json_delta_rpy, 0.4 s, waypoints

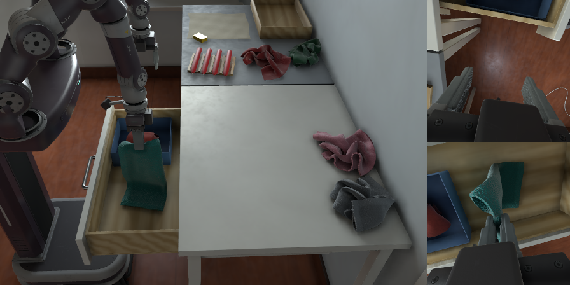R 342 -97 191, 0 -15 -99, 0 -99 15, 10. L 329 290 235, -2 -1 -100, -100 2 2, 80. Base. Camera 507 -994 1015, 5 74 -67, 100 -5 2

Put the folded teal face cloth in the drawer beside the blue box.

{"right": {"position": {"x": 4.6, "y": 51.0, "z": -46.8}, "rotation": {"roll": 5.3, "pitch": 0.0, "yaw": -1.6}, "grip": 0.07}, "left": {"position": {"x": 0.0, "y": 0.1, "z": -0.1}, "rotation": {"roll": -0.1, "pitch": 0.0, "yaw": 0.0}}, "base": {"forward": -0.2, "left": 0.0, "turn_left": 0.0}}
